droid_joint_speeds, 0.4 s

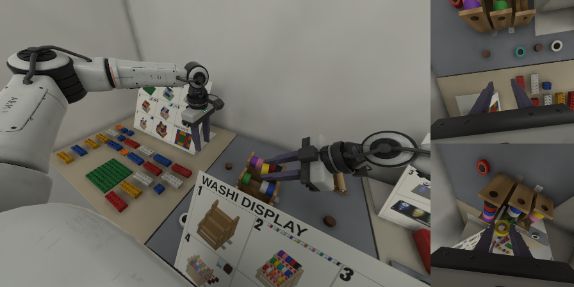R joints 109 28 -118 98 -48 30 119, 488 54 160, 10 69 -72, -94 -16 -28, 42. L joints 114 52 -116 92 -77 82 -55, 504 317 148, 4 0 -100, -100 1 -4, 50. Torso joints 385. Base. Camera 144 43 515, 67 39 -63, 51 -86 0

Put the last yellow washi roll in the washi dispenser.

[0.00, -0.15, -0.11, -0.01, 0.17, -0.18, 0.48, 0.71, 0.00, 0.00, 0.00, 0.00, 0.00, 0.00, 0.00, 0.61, 0.000, 0.000, 0.000, 0.000]
